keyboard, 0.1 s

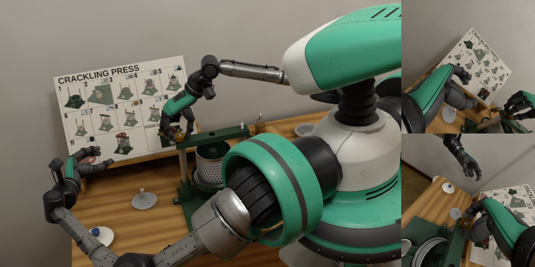R -117 720 1074, -1 100 0, -99 -1 -15, 28, tips 15 22 125, 24 64 126, 6 66 126, -10 40 66, -21 39 60. L -330 726 997, 73 14 66, 67 0 -74, 53, tips 14 -13 125, 23 -80 126, 6 -81 126, -10 -40 66, -21 -39 60. Base. Camera 977, -4 56 83, 100 7 0

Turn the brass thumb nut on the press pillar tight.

R> x17 thumb 1 5 -2 index 0 -2 -1 middle 0 -2 0 little 1 0 0
